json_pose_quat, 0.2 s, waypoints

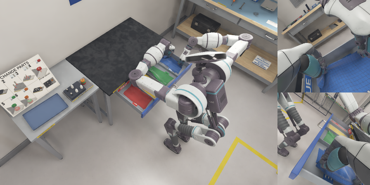R 421 -352 775, 1 0 -100, 0 100 0, 0, tips 19 52 153, 30 61 154, 5 61 154. L 585 -355 777, -1 -1 -100, -1 100 -1, 0, tips 25 -57 152, 30 -75 152, 6 -61 155. Base. Camera -5 928 2158, 31 -44 -84, -75 -66 7
{"right": {"position": [0.421, -0.352, 0.775], "rotation": [0.003, -0.002, 1.000, 0.002], "gripper": 0.000, "thumb": [0.019, 0.052, 0.153], "index": [0.030, 0.061, 0.154], "middle": [0.005, 0.061, 0.154]}, "left": {"position": [0.585, -0.355, 0.777], "rotation": [0.005, 0.006, -1.000, 0.003], "gripper": 0.000, "thumb": [0.025, -0.057, 0.152], "index": [0.030, -0.075, 0.152], "middle": [0.006, -0.061, 0.155]}, "base": [0.000, 0.000, 0.000]}

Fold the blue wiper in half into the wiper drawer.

{"right": {"position": [0.424, -0.352, 0.775], "thumb": [0.025, 0.082, 0.140], "index": [0.028, 0.041, 0.145], "middle": [0.007, 0.052, 0.149]}, "left": {"position": [0.588, -0.354, 0.778], "rotation": [0.004, 0.006, -1.000, 0.003], "thumb": [0.025, -0.082, 0.140], "index": [0.030, -0.064, 0.148], "middle": [0.007, -0.051, 0.150]}}
